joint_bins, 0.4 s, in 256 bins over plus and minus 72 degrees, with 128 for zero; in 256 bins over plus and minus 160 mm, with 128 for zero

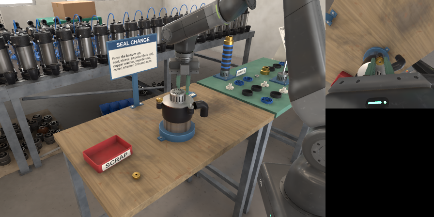R joints 34 35 80 0 65 47, 446 -344 158, 0 0 -100, -99 -15 0, 23. Torso joints 376. Camera 400 492 534, 13 -86 -49, -99 -15 -1

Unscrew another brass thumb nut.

128 128 128 128 128 40 1 128
